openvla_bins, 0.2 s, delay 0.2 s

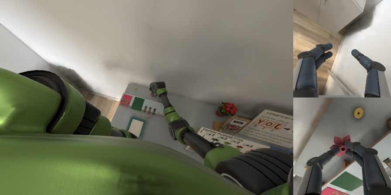R 70 -38 984, 2 46 89, 48 78 -41, 12, tips 0 -14 145, 12 15 146, -12 15 146. L -556 47 809, -56 -4 83, 1 -100 -4, 46, tips 0 32 146, 12 -31 147, -12 -31 147. Base. Camera 953, 0 -43 -90

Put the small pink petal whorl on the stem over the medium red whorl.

147 124 106 143 127 130 0 128 128 128 128 128 128 128 128 128 128 128 128 128 128 128 95 128 128 128 128 128 128 128 128 128 128 128 128
